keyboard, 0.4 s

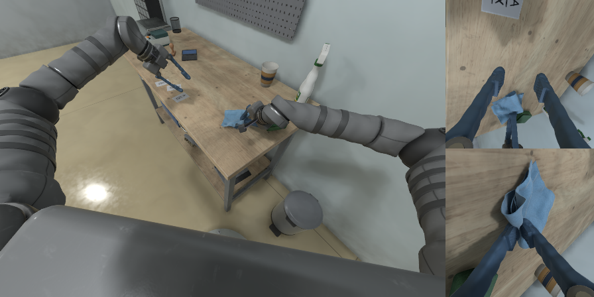R 100 478 502, -28 72 64, -62 -64 46, 2. L -181 383 636, 51 82 26, 54 -53 65, 49. Camera 1416, 0 82 58, 100 0 0

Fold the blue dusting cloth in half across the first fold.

R> a40 r49 w23 k6 l7 x2
